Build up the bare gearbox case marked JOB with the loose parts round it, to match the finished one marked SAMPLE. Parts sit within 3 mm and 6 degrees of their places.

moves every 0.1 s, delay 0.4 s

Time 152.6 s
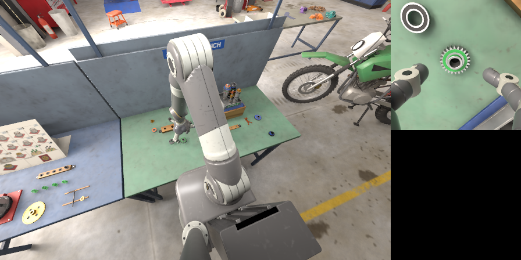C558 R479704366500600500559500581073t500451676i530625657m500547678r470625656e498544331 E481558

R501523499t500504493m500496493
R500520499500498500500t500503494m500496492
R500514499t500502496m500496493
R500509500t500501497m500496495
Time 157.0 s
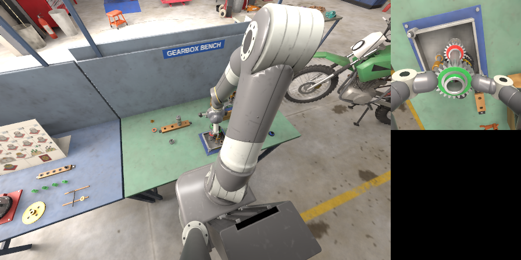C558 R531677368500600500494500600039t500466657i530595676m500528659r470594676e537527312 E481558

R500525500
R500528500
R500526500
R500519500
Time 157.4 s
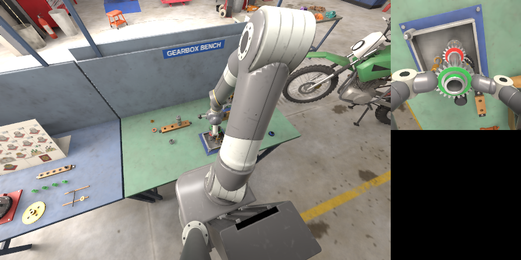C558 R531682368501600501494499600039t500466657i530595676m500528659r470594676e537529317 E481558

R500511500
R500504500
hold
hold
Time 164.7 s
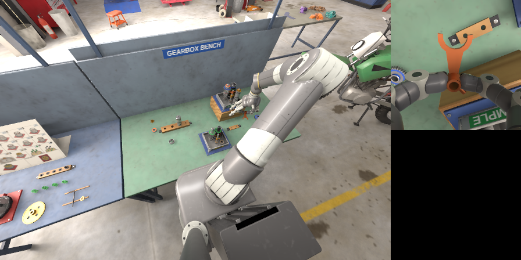C558 R589679398500600501405499530010t500480657i530601674m500513660r470600675e576547323 E481558

R469500474499536501500i500496501
R470500474500537501500
R470499475500537501500
R469499475500536501500
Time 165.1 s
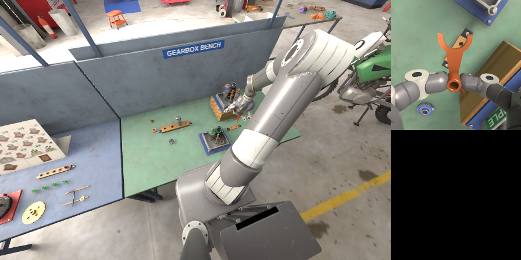C558 R575677387498600501436498577010t500480657i530598675m500513660r470600675e564537318 E481558

R469499475500536501500
R469500474500537502500
R469500474500537501500
R470500475500536501500
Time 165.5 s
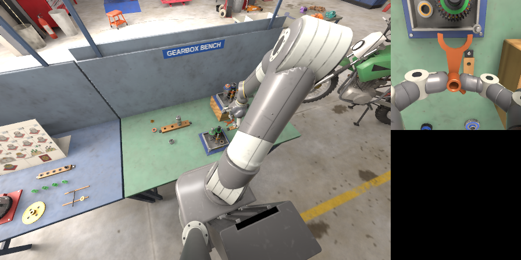C558 R561677376498600502487497599010t500480657i530594676m500513660r470600675e552530313 E481558

R472499476500533501500
R478499481500526501500
R485500488500518500500
R493500494499509500500
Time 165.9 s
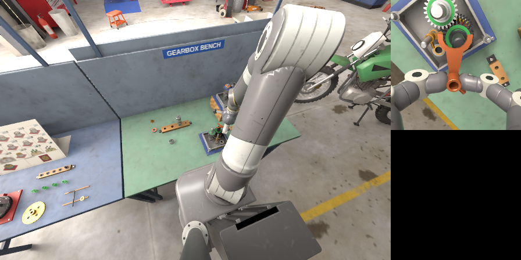C558 R548677365498600504543497590010t500480657i530594676m500513660r470600675e541525308 E481558

R498500499
hold
R500500500500500500500
hold
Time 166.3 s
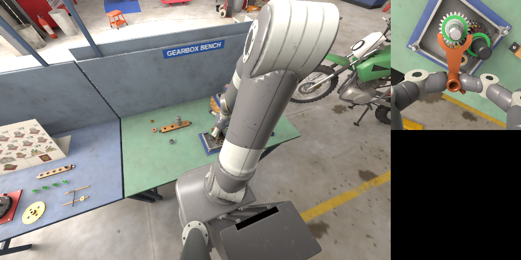C558 R541677359500600504567497574010t500480657i530594676m500513660r470600675e535523304 E481558

hold
R501506501502501500500
R502512501503502500500
R501516500502501500500
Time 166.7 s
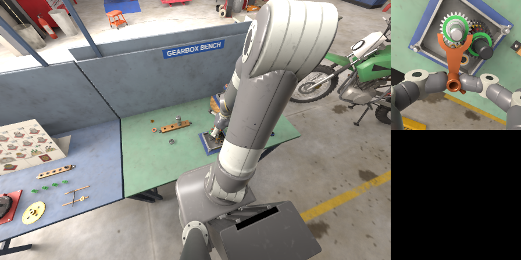C558 R541677359500600504567497574010t500480657i530594676m500513660r470600675e535523304 E481558

R500518500
R500517500
R500514499
R500513499
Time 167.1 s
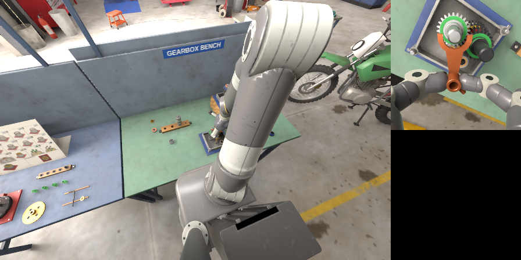C558 R541681359500600507569495573010t500480657i530594676m500513660r470600675e536525308 E481558

R500514499
R500513499
R500510500
R499505500
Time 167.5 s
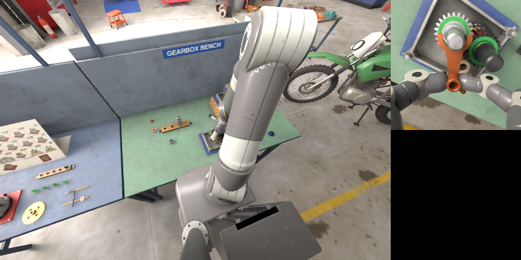C558 R541688359500600507568495573010t500480657i530594676m500513660r470600675e537528315 E481558

R499501501
hold
hold
hold
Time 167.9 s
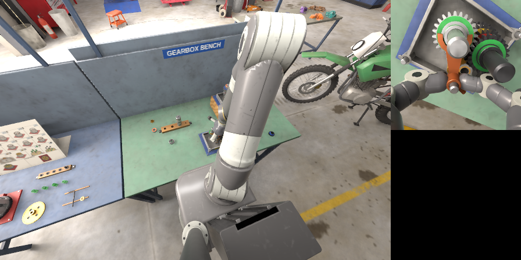C558 R541693359500600507568495573010t500480657i530594676m500513660r470600675e538531320 E481558

Rt500504498m500492495
R500499500t500501500m500499500
R500498500t500498500m500501500
R500497500t500497500m500502500
R500490500t500496499m500503499
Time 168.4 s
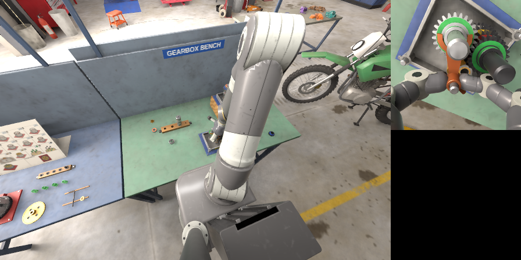C558 R541693359500600507568495573010t500480657i530594676m500513660r470600675e538531320 E481558

R500482500t500492501i500509496m500510499r500507496e500490481
R503473500t500485501i500516492m500518500r500514491e500486472
R507470501t500484508i500521488m500524510r500514491e500486469
R518479503500499500500t500483514i500519488m500519513r500513491e506492481
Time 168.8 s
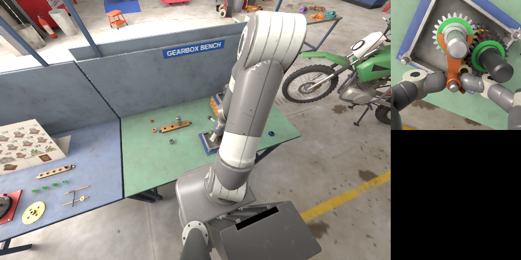C558 R541690359500600507568495573016t500476658i530594676m500515660r470600675e537530317 E481558

R530493506499498500500t500489511i500514490m500512511r500513490e513500497
R541504509499497500500i500509493r500510492e521507509
R547510510499496500500t500496503i500504496e527511514
R549512509499496500500t500499501r500503497e529513515
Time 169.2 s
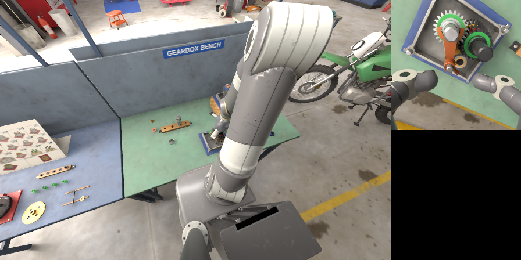C558 R545679360500600508568494573055t500461664i530615665m500539668r470614666e539524307 E481558

R550512509499497499500i500502498e529514514
R550512509499497499500t500502498i500503497
R550512509499496499500t500502499i500503497r500503497
R550512509499496499500i500505496
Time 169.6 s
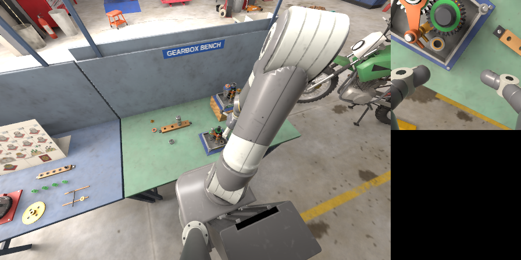C558 R564683364499600506564496577067t500453672i530621660m500543673r470624658e549529311 E481558

R549511509500497499500i500503497
R549511510500497499500
R550512509499496499500i500505496
R550512509499496499500i500505496
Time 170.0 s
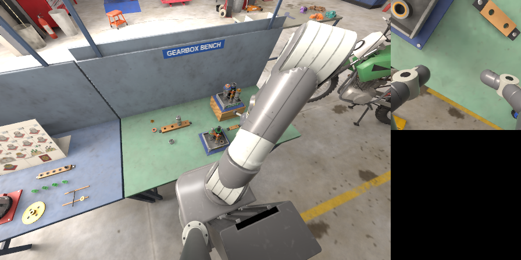C558 R586688367499600504559497581066t500454671i530620661m500543673r470621660e563536317 E481558

R549512509500496499500
R549511509500497499500
R550512509500497499500r500504496
R550512510500496499500
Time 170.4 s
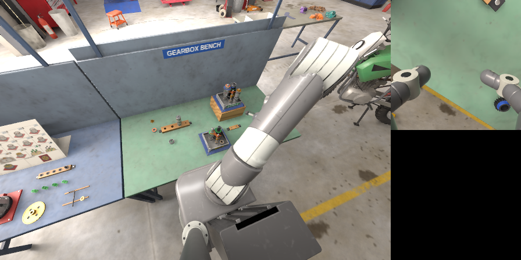C558 R609693371499600502554499584065t500455671i530622660m500543673r470622660e576545320 E481558

R549512510500496499500
R548511509500497499500r500503497
R545511508500497499500e523531502
R534508506500497499500e517525501
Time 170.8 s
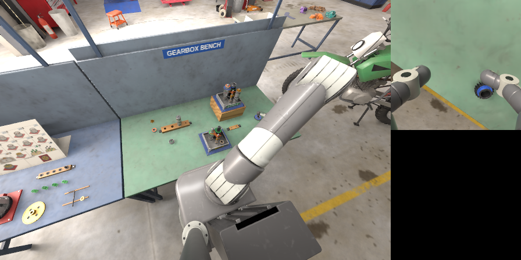C558 R631699375499600501549499587065t500455671i530625657m500543673r470622660e588557322 E481558

R522505504e510517501
R510502502r500503497e504507501
Re501501500
R500500500500500499500
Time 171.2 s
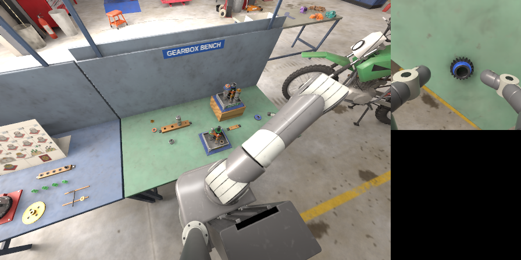C558 R649703379499600500545500589065t500455671i530625657m500543673r470621660e597571324 E481558

Rr500503497
R499501501t500502496m500496493r500505495
R499508500500502500500t500505492m500495492r500505495
R500516500500504500500m500496492
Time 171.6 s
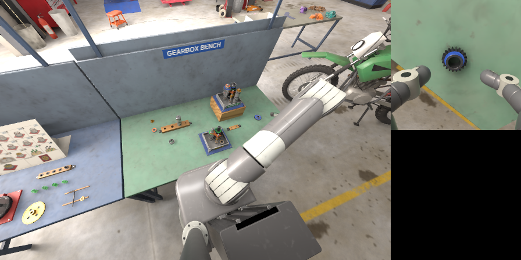C558 R652704379500600500545500589065t500455671i530625657m500543673r470620661e598573324 E481558

R500522500500504500500t500504494m500496493
R500525500500504500500t500502496m500495494
R500524499500504500500t500501497m500495496
R500521499500503500500t500501497m500496499
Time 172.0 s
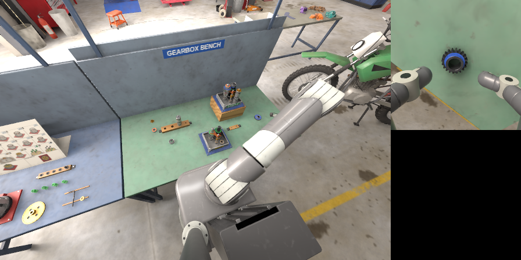C558 R652707379500600500547500588056t500459665i530625657m500538666r470619662e599575325 E481558

R500515500t500502497m500495500
R500510500500501499500t500503498m500495500
Rt500504500m500495500
Rm500495501
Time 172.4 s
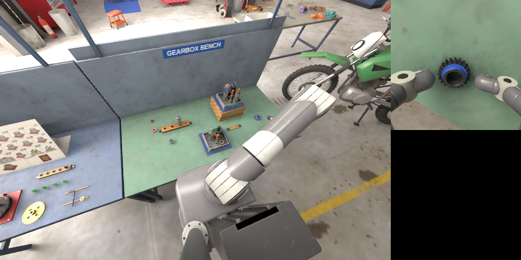C558 R652718379500600500552500585047t500462660i530625657m500532660r470619662e601582328 E481558

R499503499t500503501m500496501
Rt500506501m500496501
Rm500500501
Rt500504499i500498502m500494498r500504497
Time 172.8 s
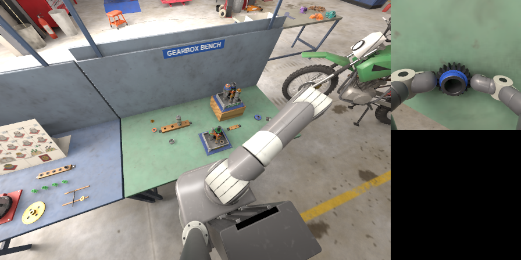C558 R653720379501600500553499585038t500466657i530625657m500527660r470620661e601583328 E481558

Rt500508497i500495505m500486494r500501500
Rt500511495i500493506m500480490r500496503
Ri500492507r500491507
Rt500512496i500492506m500481491r500490507
Ri500492506r500491507
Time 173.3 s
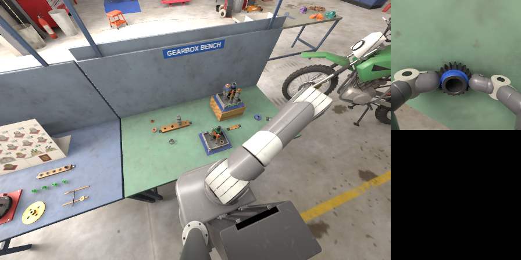C558 R653720379501600500553500585033t500469657i530623658m500525659r470621660e601583329 E481558

R498500498i500492506r500492506
R498496497i500492506
R497487498
R494478498498499502500t500512495i500492505
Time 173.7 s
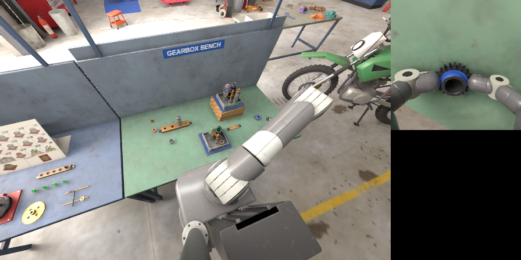C558 R653719380502600501553498585031t500469657i530617664m500524659r470615665e601583328 E481558

R485474499499495501500
R475476498500492500500
R462479497500489500500i500495503r500498501
R453482497499486501500
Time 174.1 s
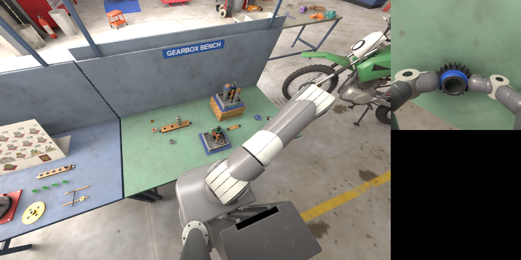C558 R651714379501600500552499585031t500469658i530609670m500524659r470609669e599578327 E481558

R449483497499485501500
R449483497499485500500i500497501r500497502e480471494
R449484496499485500500r500496502e480473493
R449484496500485501500e478475495
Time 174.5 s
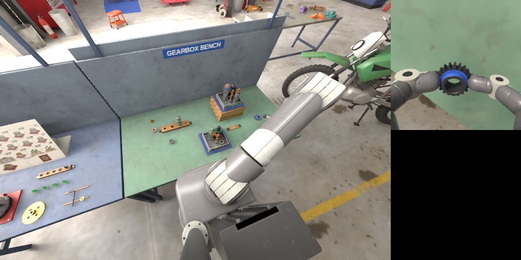C558 R636705378501600500538499593031t500469658i530603673m500524659r470607671e592564325 E481558

R449484496500485501500i500497501e477476495
R448484497499485501500i500496502r500497502e477478495
R449484496499485501500i500496502r500496502
R449484496499485500500
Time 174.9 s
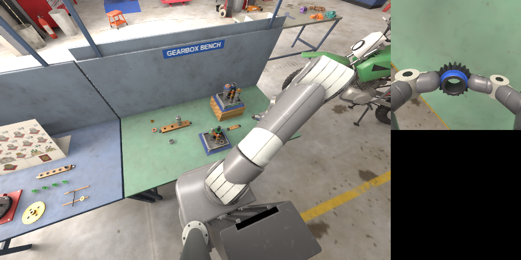C558 R613698376501600501515499599031t500469658i530600674m500524659r470603673e582552322 E481558

R449484496499485500500m500481492r500499500
R448484497500485501500i500499500r500499500
R449484496500485501500r500498501
R450484496499485501500
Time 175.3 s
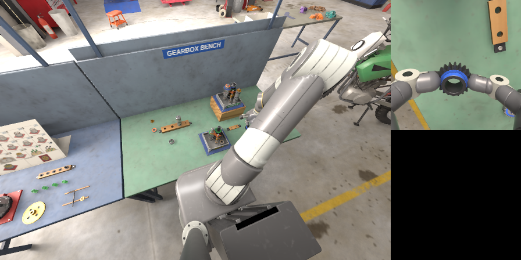C558 R591691375501600500492500600031t500469658i530596676m500524659r470599675e571542320 E481558

R450484497499485500500m500481491r500497501
R450485497499485500500
R452486497500486501500
R458488497500488501500
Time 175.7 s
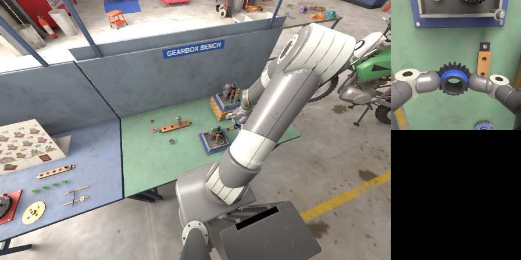C558 R568684373501600501469500595031t500469658i530594676m500524660r470598675e559534316 E481558

R470492497499491501500
R480495499499494501500
R491497500
R498499500
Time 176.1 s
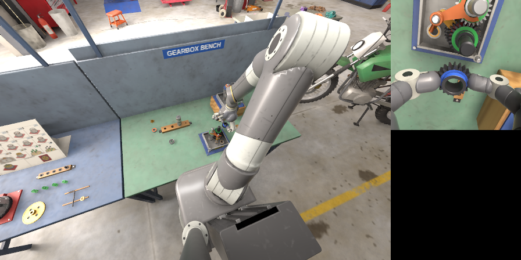C558 R547678372501600501449500586031t500469658i530595676m500524660r470595676e550529313 E481558

R500500500500500500500
hold
hold
R501504499500500501500
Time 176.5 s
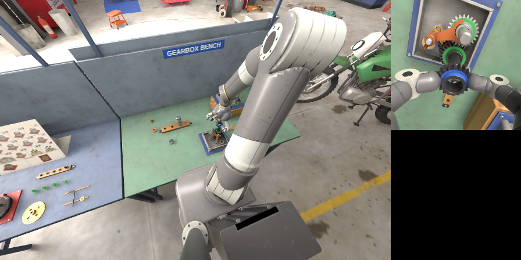C558 R542676372500600500445500583031t500469658i530595676m500524660r470595676e548529312 E481558

R501509499
R501511500e507506508
R500510500
R500510500
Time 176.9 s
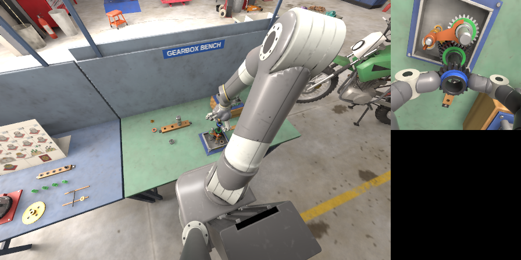C558 R542677372500600500444500583031t500469658i530595676m500524660r470595676e548529313 E481558

R499512499
R499517500
R500520500
R500516500
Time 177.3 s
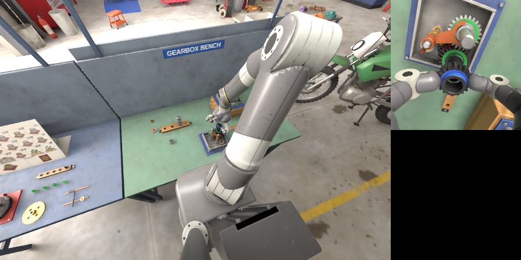C558 R542682372500600500444500583031t500469658i530595676m500524660r470595676e550531316 E481558

R500509500
R500504500
hold
hold
